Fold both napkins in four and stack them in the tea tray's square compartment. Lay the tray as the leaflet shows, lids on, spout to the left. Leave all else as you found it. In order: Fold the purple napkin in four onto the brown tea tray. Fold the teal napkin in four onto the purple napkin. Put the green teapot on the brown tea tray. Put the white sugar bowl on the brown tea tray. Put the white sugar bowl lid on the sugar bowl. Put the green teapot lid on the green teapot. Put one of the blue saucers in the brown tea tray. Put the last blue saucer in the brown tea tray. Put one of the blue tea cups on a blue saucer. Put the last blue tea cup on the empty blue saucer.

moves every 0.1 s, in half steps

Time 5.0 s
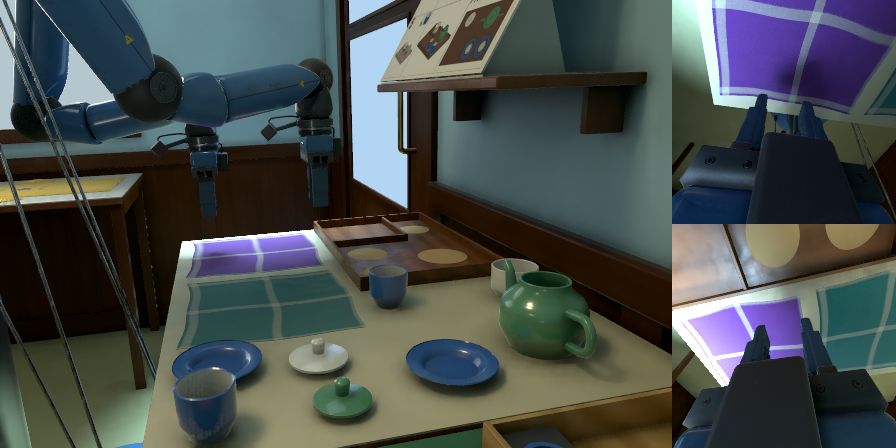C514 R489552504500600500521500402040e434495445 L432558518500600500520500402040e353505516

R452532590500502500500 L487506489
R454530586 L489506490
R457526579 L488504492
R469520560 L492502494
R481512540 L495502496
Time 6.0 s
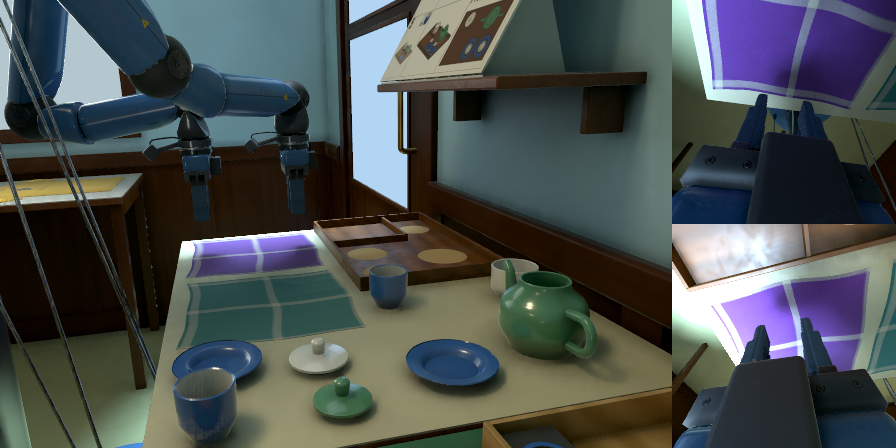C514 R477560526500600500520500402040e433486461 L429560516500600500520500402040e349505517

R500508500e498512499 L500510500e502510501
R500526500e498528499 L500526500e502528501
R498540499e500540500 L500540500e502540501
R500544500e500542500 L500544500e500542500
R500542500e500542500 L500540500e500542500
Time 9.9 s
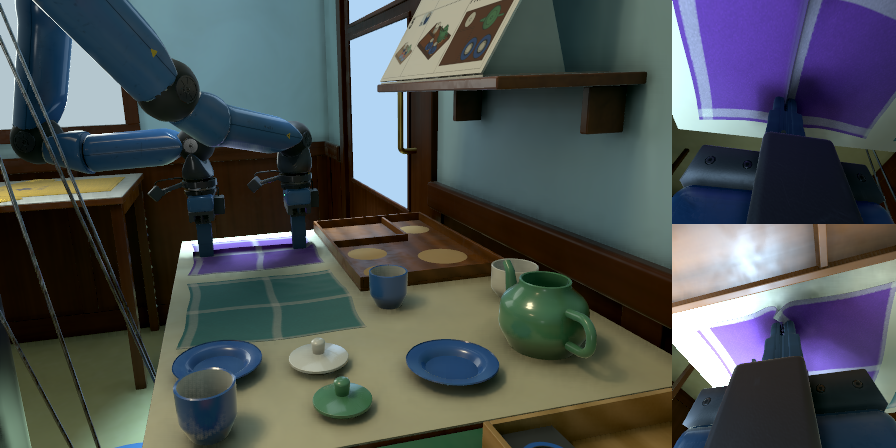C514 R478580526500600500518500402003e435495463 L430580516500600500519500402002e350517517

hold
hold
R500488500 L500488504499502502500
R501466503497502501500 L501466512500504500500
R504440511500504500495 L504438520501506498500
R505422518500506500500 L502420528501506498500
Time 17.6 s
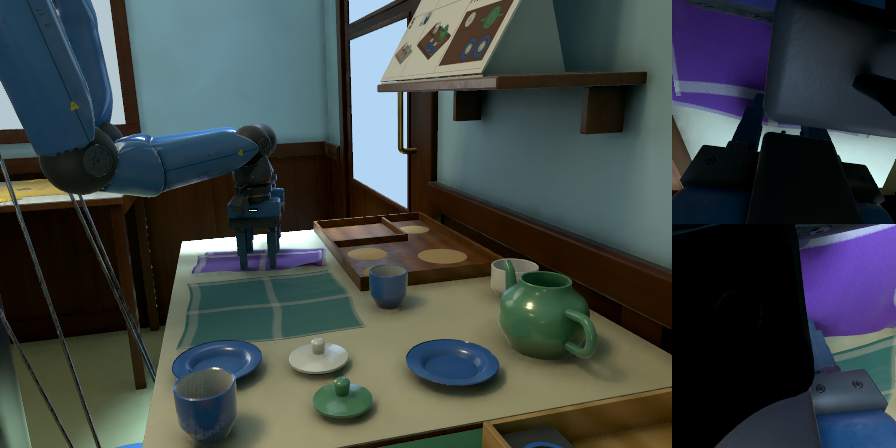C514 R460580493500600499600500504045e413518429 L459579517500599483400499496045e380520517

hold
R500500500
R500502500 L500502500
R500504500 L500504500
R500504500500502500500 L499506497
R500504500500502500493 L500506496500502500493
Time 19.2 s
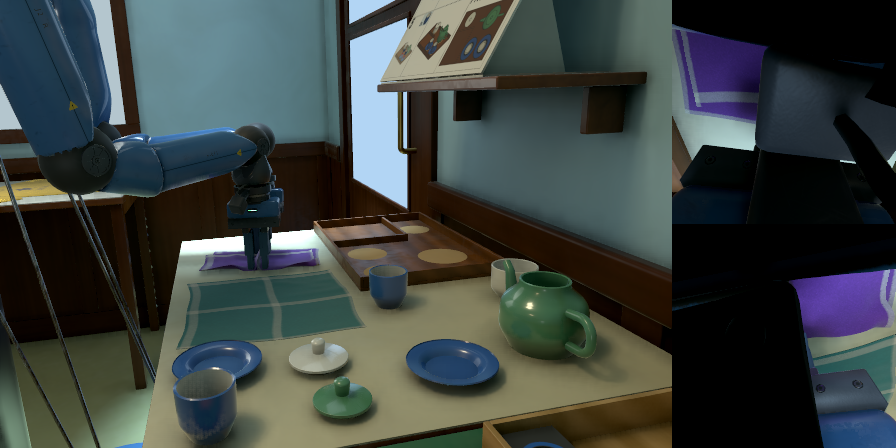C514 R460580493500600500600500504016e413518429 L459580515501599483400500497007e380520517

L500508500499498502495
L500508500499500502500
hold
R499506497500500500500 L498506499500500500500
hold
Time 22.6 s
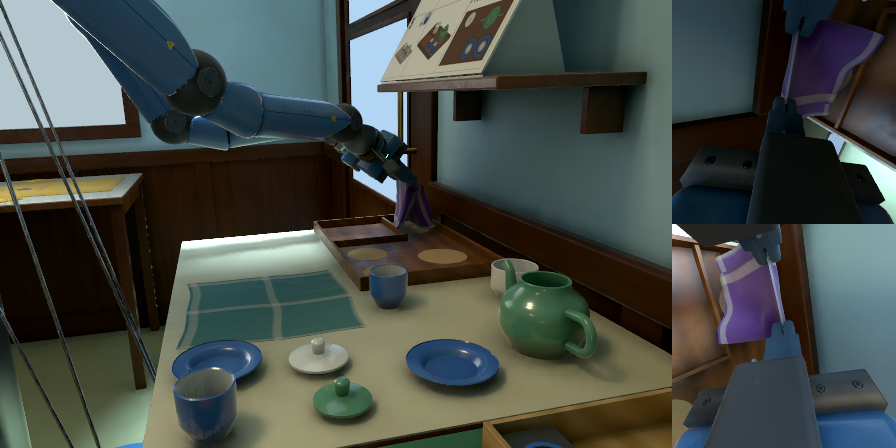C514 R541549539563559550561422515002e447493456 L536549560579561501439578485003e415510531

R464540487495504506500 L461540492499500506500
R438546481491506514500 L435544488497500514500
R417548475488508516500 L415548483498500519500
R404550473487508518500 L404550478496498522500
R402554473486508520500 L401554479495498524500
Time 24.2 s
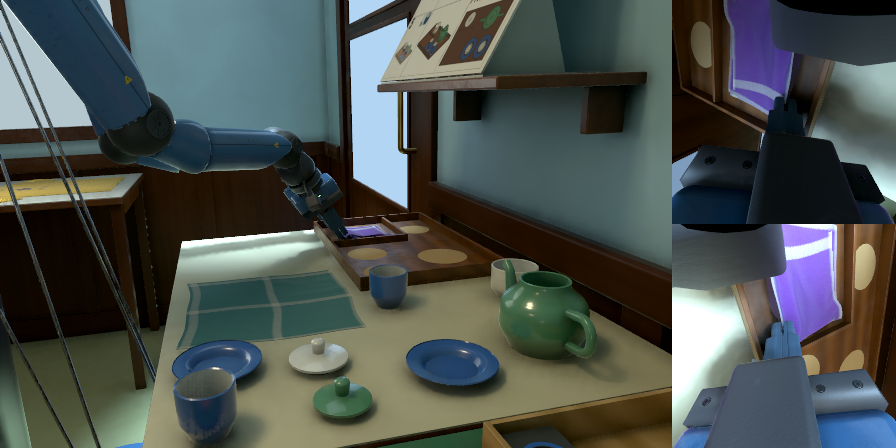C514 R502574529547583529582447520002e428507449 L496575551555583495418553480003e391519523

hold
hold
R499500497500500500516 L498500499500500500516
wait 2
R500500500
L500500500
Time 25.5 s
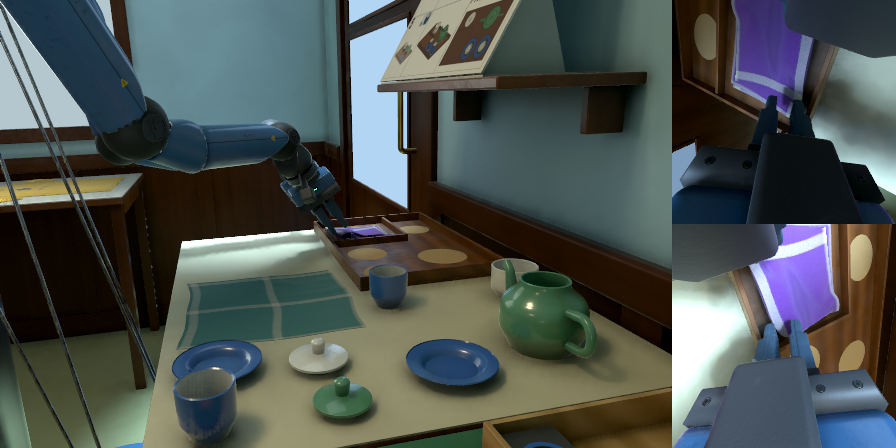C514 R500569527546585526585449514018e426509447 L494570551553585497418550473019e389519522

R469462449503528512500 L487460463494474508500
R465482430503532512500 L493480441493470510500
R462496417503534512500 L501496425490468511500
R462502413503534512500 L504502418490470511500
R464506409503534512500 L503504417490470511500
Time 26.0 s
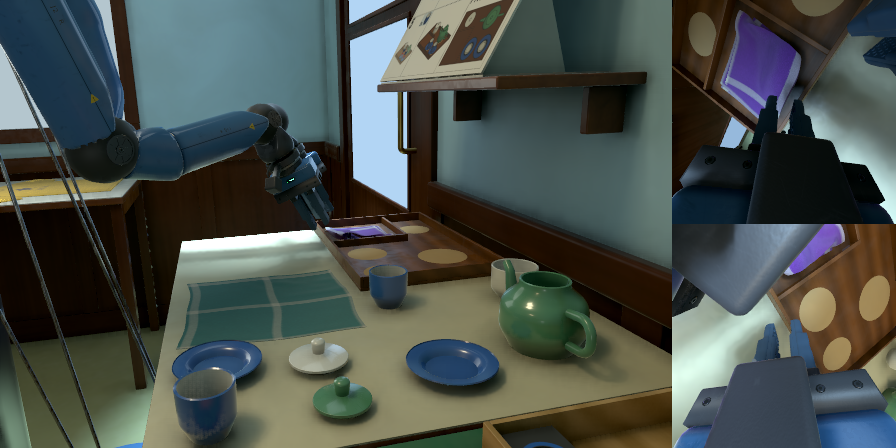C514 R490564508542589516590459486018e417516435 L493565535545589505425540448019e388519519

R462506408505534513500 L503504417490468511500
R461504412505534513500 L503504417491468509500
R459504416502534514500 L503502417491468509500
R459504420502534514500 L502504419490468511500
R460506423503534512522 L504502418490468511522
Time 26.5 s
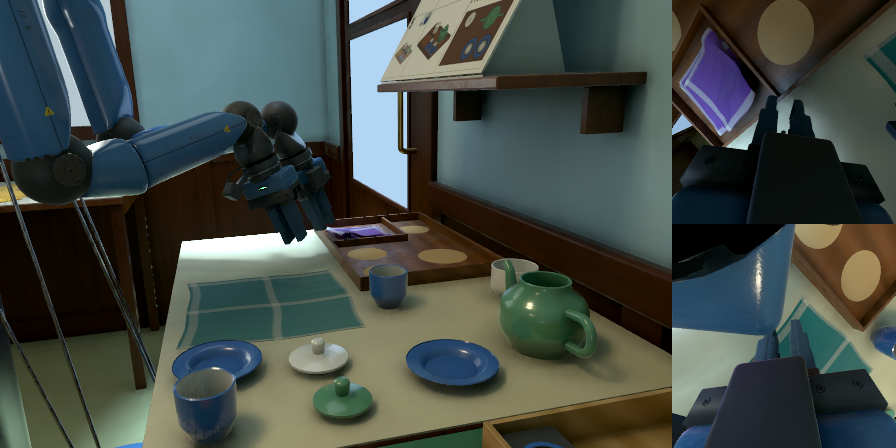C514 R479565484534594507585472456018e407520420 L493566512534594509441529424019e394518515

R460506427503534512500 L502504419490470511500
R458504431502532514500 L502504419490470511500
R456504434502532514500 L502502419490468511500
R456504439503534512500 L502502419490468511500
R456504443503534512500 L502502419490470511500
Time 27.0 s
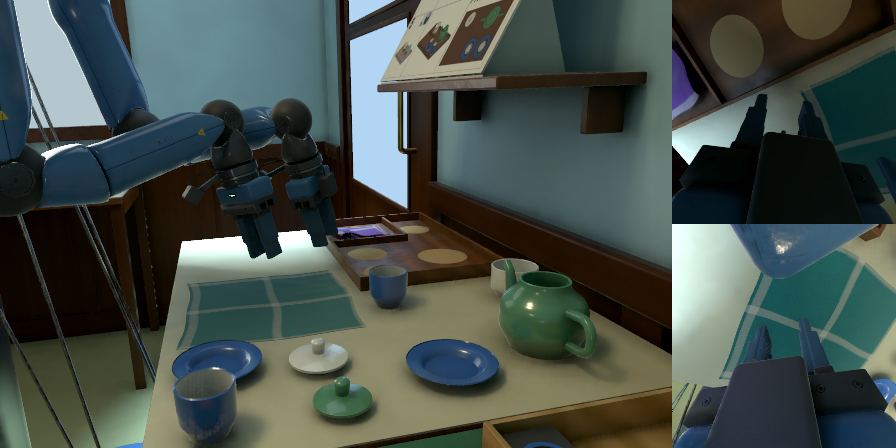C514 R468566465524597500570483431040e397520409 L494567489521597510465517408041e405515507

R455504447503534512500 L502502419490470511500
R455504447503534512500 L501502420490468511500
R456502450503532512500 L503502421491468509500
R455502451505532513500 L504502419491470509500
R455504451504532515500 L502502419490470511500
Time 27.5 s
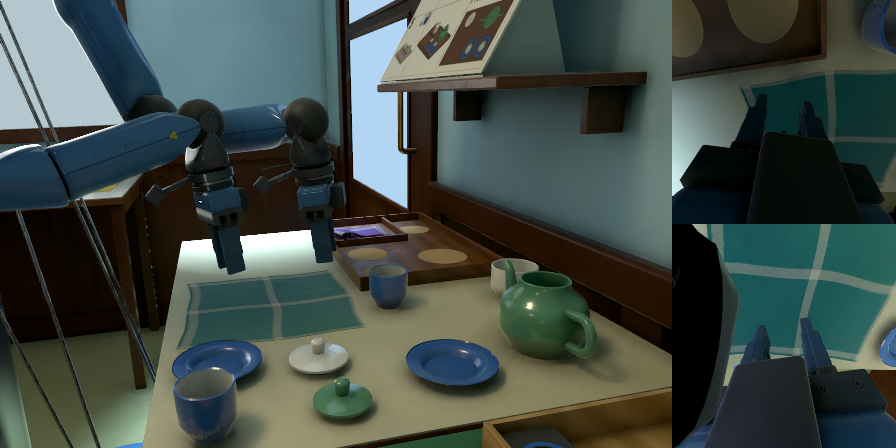C514 R455567451512599498546493411040e387519401 L495568467509599506493507401041e417508497

R459506456502532514500 L502504428490470511500
R465510463503532512500 L502508436491470509500
R475516474502526510500 L500514458492474507500
R486520487501520507500 L499518479495480506500
R495514496500512504500 L499514493496488505500
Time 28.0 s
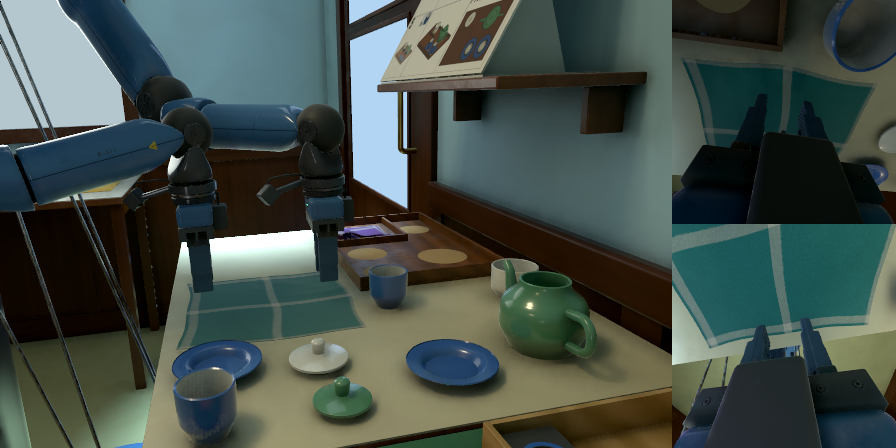C514 R447571442501600499521499402040e380517399 L495571452500600501518501402041e425500490

R500506500
hold
hold
R499510497 L499510497
R499520497 L502520496
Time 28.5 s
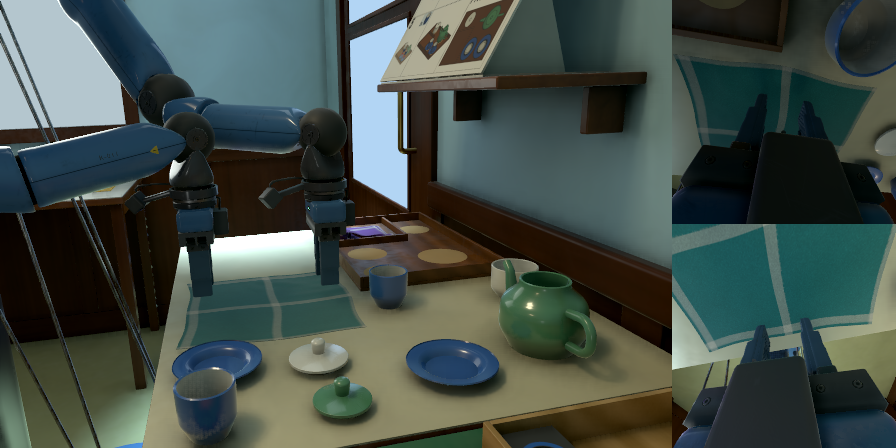C514 R447572442500600499520499402040e380517399 L495573452499600500520500402041e426500490

R501528498 L502528496
R504532497 L502532496
R501530498 L501528498
R500522500 L500520500
L500510500
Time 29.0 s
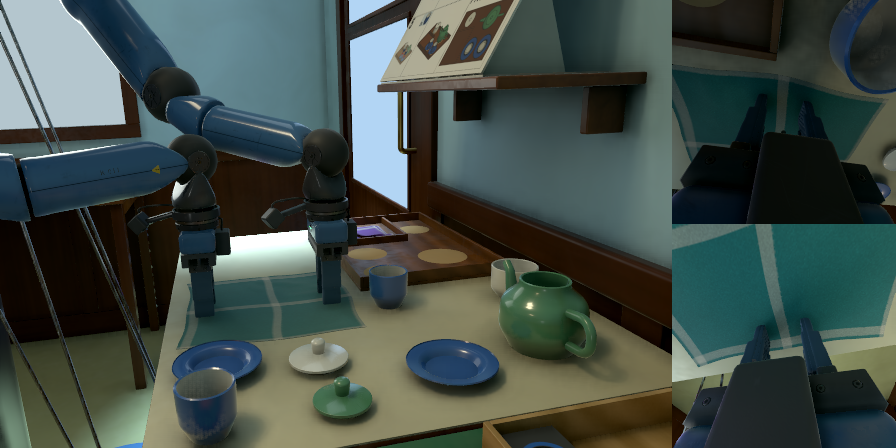C514 R447580442500600499520499402040e380517399 L495580451499600500520500402041e429497488

R500502500
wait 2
L497504501
R500504500 L497506501
R500504500500502500500
L497508501500502500500
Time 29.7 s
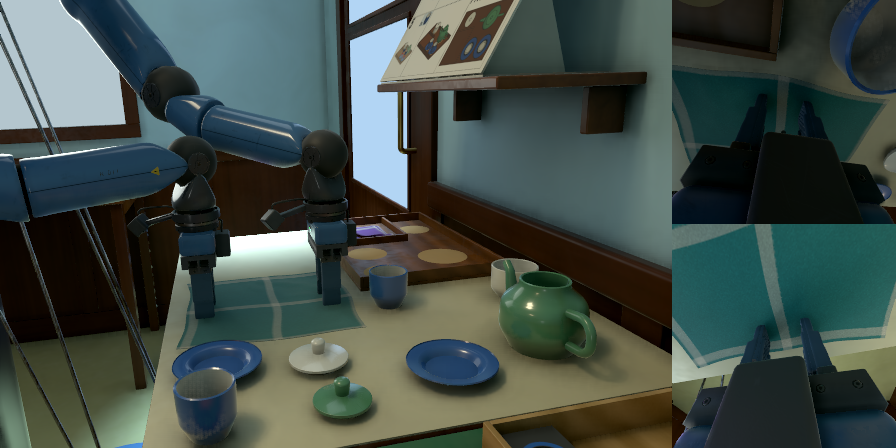C514 R447580442500600500519500402040e380517399 L496580451500600500520500402041e429497488

R500506500500502500491 L497508501500502500490
R500506500500500500490 L497508501499500502490
R500506500500498500490 L499508502499500502490
R500506500500500500500
R501506498499502502490
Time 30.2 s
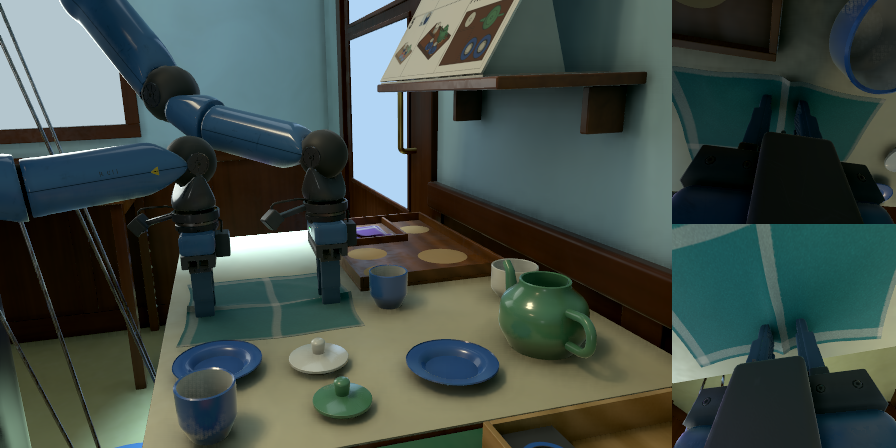C514 R447580442500600500519500402023e380517399 L496580451500600500519500402031e429497488

R499506497499500502490 L497508501499500502490
R499506497500498500490 L497508501499500502490
R499506497500500500500 L497506501500500500490
R501506498500502500495 L497508501500500500490
R500506500500500500495 L498508499499500502494
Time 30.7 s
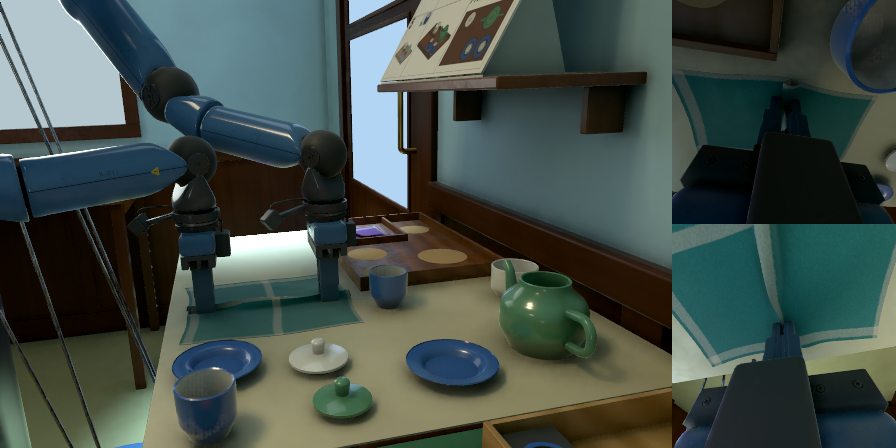C514 R447580442500600500519500402002e380517399 L495580451500600500519500402005e429497488

R499506497498500499495 L498508499499500502494
L499506502
hold
R501506498499500502500
hold
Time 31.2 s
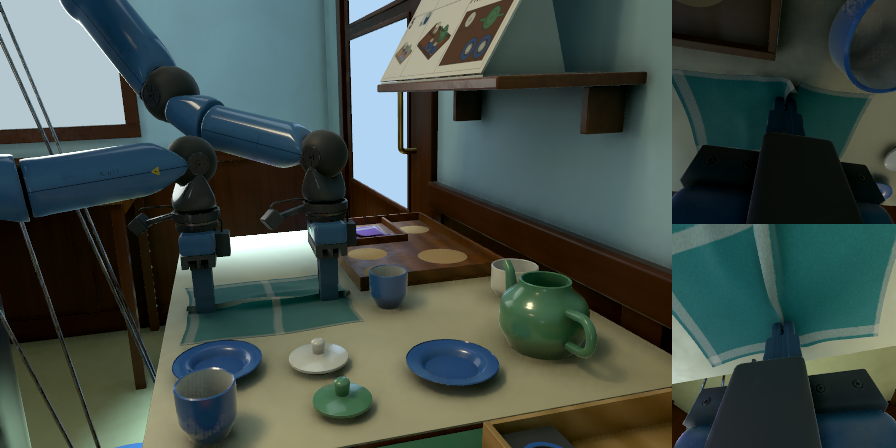C514 R447580442500600500519500402002e380517399 L495580451500600499519499402002e429497488

hold
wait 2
R502490492500498500500 L500490500
R507470486500496500500 L504470497502496501500
R512446479500492500500 L508446493500492500500
R514428471499488497500 L510428489500490500500
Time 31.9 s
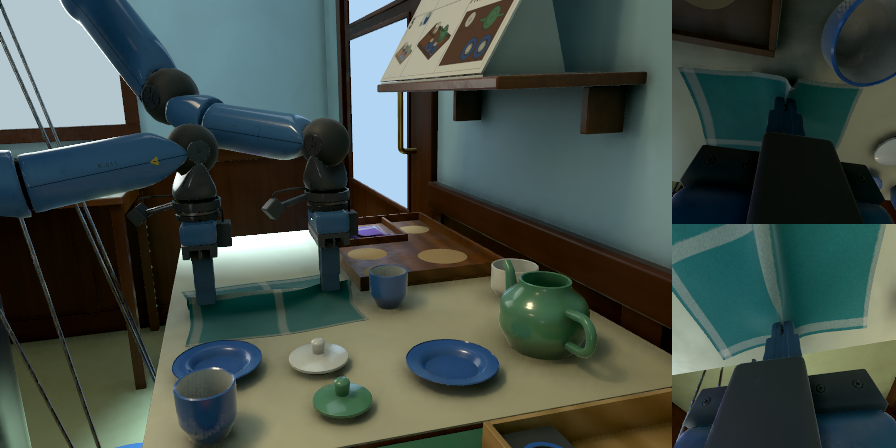C514 R449574439500600500522500402002e379517400 L496574450500600500522500402002e428498488

R518422462501488494500 L515422483500488500500
R525422454500488491500 L521422475498486499500
R534426443498486486500 L526426464496486498500
R540430435497486483500 L530430457496488500500
R539438434500486482500 L530438457496488500500
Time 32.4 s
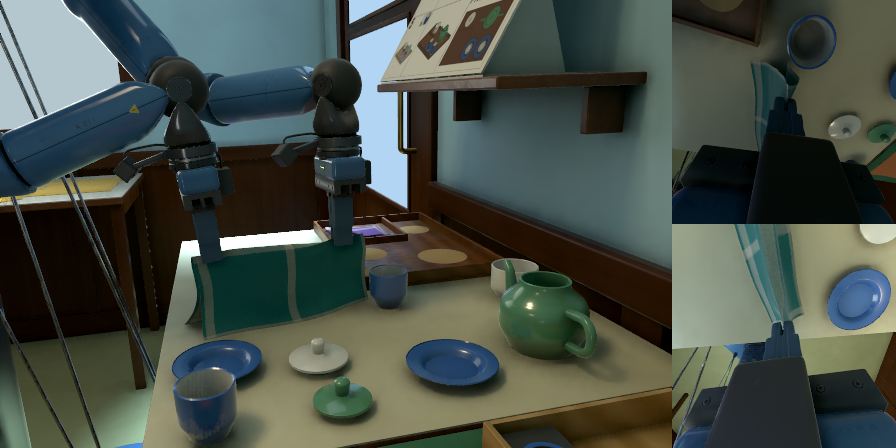C514 R457553425510599501534498406002e376517406 L502553442501600497534497406002e433492484

R534448443500488482500 L528448460495488497500
R524466460494492484500 L518466476493492497500
R513486482491494487500 L510486494491494496500
R500510509487496489500 L497512514487496494500
R487532531485498490500 L488532534481500493500
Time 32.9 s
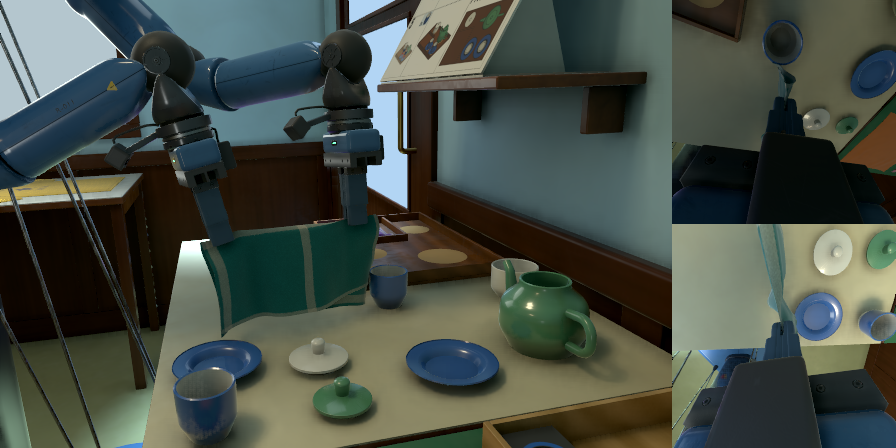C514 R462546418523597497540488409002e374516408 L507546438505599490540489409002e434490483

R477544551482498491500 L476544553481500493500
R471544564482500491500 L470546566482500491500
R467542573484500492500 L467544573482500491500
R464542578485500495500 L467542577484500492500
R466546575485502499500 L469546574486500493500
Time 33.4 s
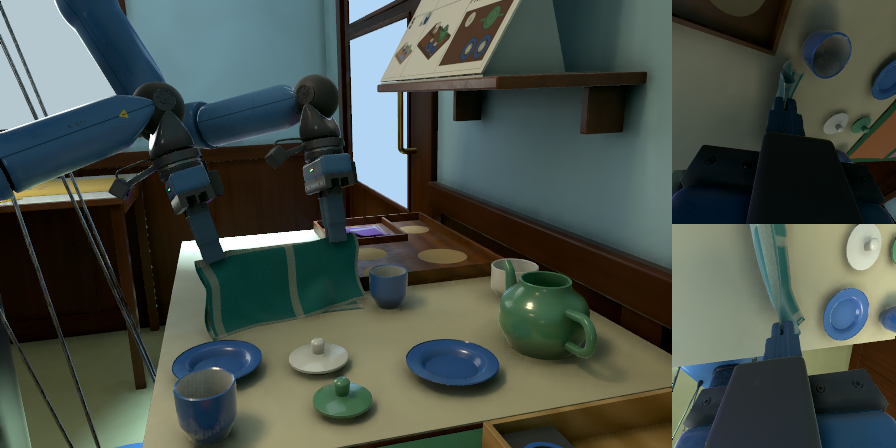C514 R454558435531593481539469413002e379516392 L499558456512595473539470413002e417508500

R470552572484504506500 L470554570487500496500
R473556565481506511500 L473558565487500496500
R475560557481508515500 L475560557489500495500
R476554550484508514500 L477554551491500496500
R479544548488506512500 L478544545493500497500
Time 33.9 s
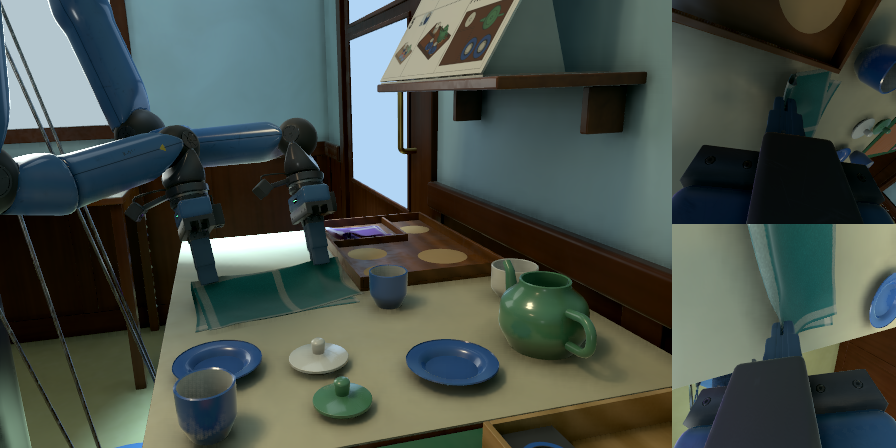C514 R447573452522590463537458417002e395520403 L491573473516591462537458417002e404516511

R483530540494504508500 L482530538
R485516531498502504500 L485518531
R491508518 L491508518
R497502505
L500500500
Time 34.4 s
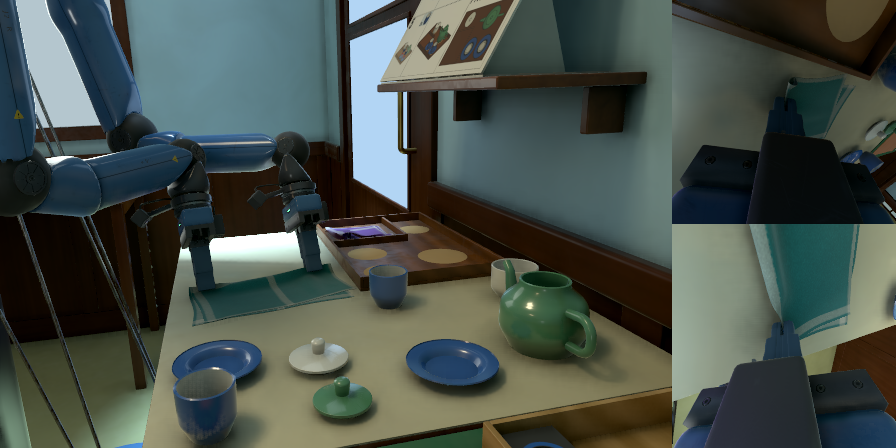C514 R443578459518590460537456418002e399520410 L488578479517590460536457418002e399517513

hold
R500500500500500500516 L500500500500500500516
hold
hold
hold
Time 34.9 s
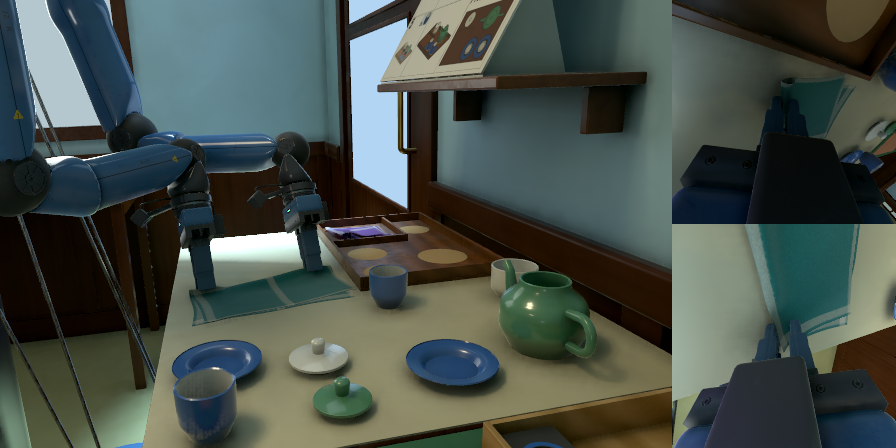C514 R443578459518590460537456418018e399520410 L488578479517590460536457417015e399517513

hold
hold
L500498500
R497488507499496502500 L497488507500504500500
R492474516501490503500 L492474516503510499500
R497462521505482504500 L486462520505518498500
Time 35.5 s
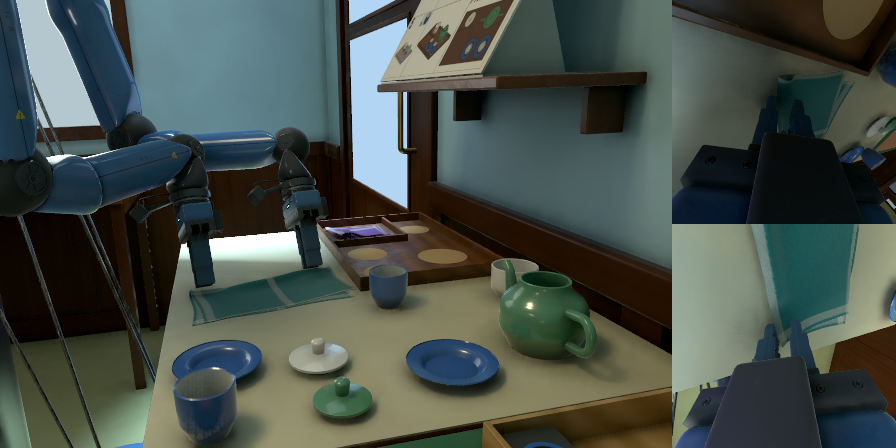C514 R443575461519590461540457419018e399520410 L487575481516590461533457416018e399517514

R502458519505474507500 L482458518508526497500
R511466510507468508500 L480466508509530495500
R522482495509466509500 L481482498511534496500
R531494486509466509500 L481492489511534496500
R535498483507466508500 L484496483511534496500
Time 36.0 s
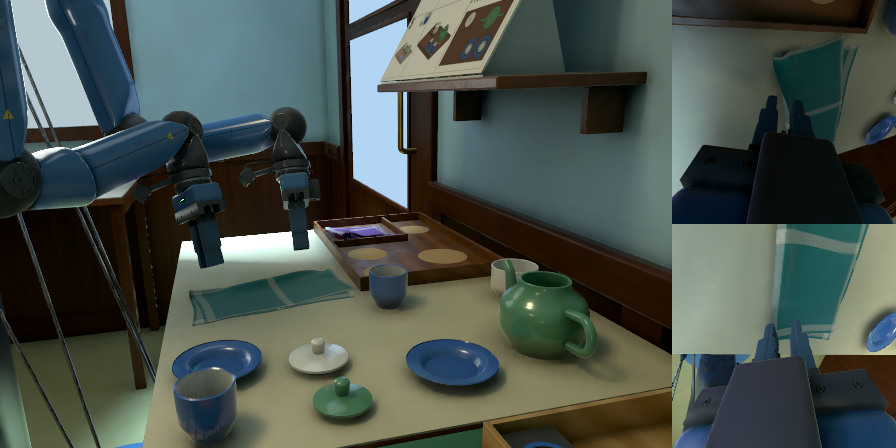C514 R447568462521594474565467432018e397520407 L482568482509593465506464407018e398517514

R534500481507466508500 L481500484510534498500
R533500483507466508500 L481500484510534498500
R533500483507466508500 L481500484511534496500
R533498483507464508527 L483500485511534496527
R531498482507464508500 L481500484509534495500
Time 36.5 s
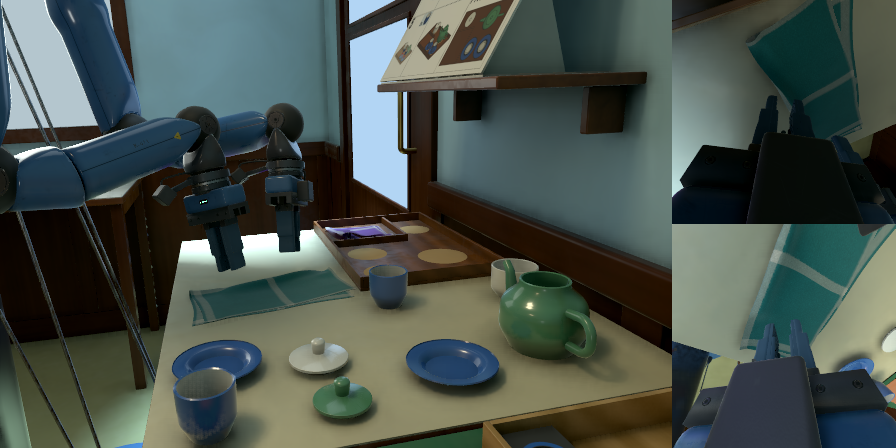C514 R456568457519597488587478456018e393520404 L477568478502596473474474407018e399517511

R531500482507466508500 L484500483509534495500
R531500482507466508500 L483500485511534496500
R531500482508466506500 L485500486511532496500
R531498482508466506500 L483500485511532496500
R531498482507464508500 L483498485511534496500
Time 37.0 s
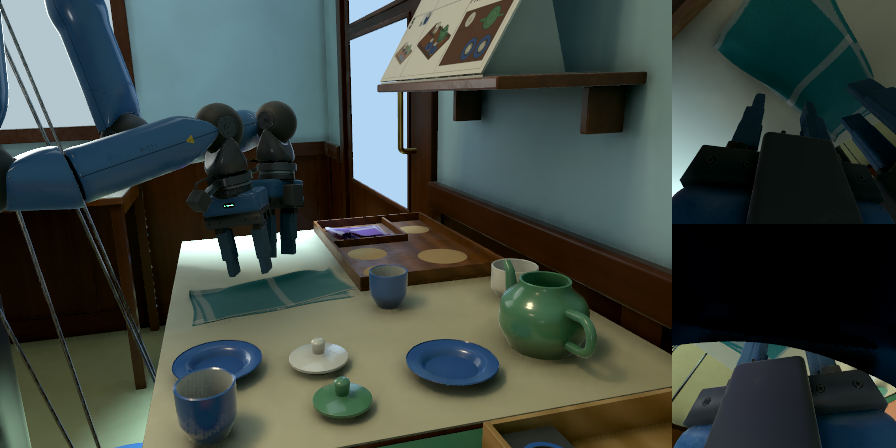C514 R465568452513599501598487485045e392520406 L473568473498598482445485418045e398517509

R529498481507464508500 L485498486511534496500
R528500483507466508500 L486500484510534498500
R528500483506466510500 L485500486510534498500
R528498483507466508500 L486500487509534495500
R527502482507466508500 L486502487509534495500
